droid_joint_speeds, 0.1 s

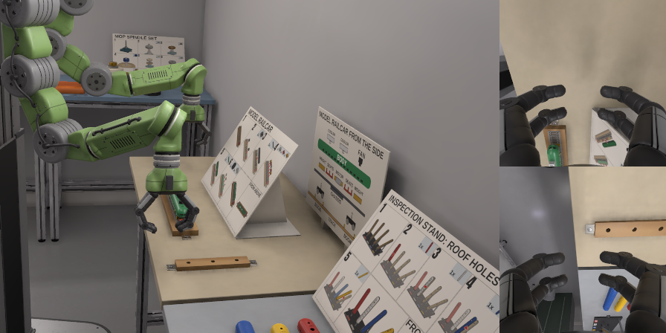R joints 20 2 14 100 117 136 89, 454 -390 104, 7 -25 -97, 96 26 0, 46, tips 18 -31 131, 18 31 131, -18 31 131, -18 -31 131. L joints 14 -28 70 61 134 129 -45, 438 289 98, 1 0 -100, 96 27 1, 45, tips 18 31 131, 18 -31 130, -18 -31 131, -18 30 130. Torso joints 831. Base. Camera 589 -1543 681, 3 94 -33, 100 0 9

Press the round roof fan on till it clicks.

[0.05, 0.03, -0.01, -0.03, 0.03, -0.03, -0.02, 0.64, 0.000, 0.000, 0.000, 0.000, 0.000, 0.000, 0.000, 0.000, 0.000, 0.000, 0.000, 0.000, 0.00, 0.00, 0.00, 0.00, 0.00, 0.00, 0.00, 0.64, 0.000, 0.000, 0.000, 0.000, 0.000, 0.000, 0.000, 0.000, 0.000, 0.000, 0.000, 0.000, 0.000, 0.000, 0.000, 0.00]
